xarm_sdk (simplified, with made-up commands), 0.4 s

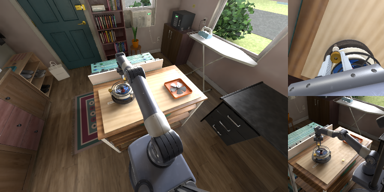R 737 33 162, 0 0 -100, -72 -70 0, 28. Base. Head -22 52. Camera 12 126 796, 57 -23 -79, -37 -93 0
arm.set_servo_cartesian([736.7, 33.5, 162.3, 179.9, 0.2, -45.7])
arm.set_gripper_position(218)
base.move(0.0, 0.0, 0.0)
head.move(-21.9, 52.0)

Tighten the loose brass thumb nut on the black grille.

arm.set_servo_cartesian([736.3, 32.8, 162.3, 179.8, 0.1, -95.3])
arm.set_gripper_position(160)
base.move(0.0, -0.1, 0.0)
head.move(-21.8, 51.8)
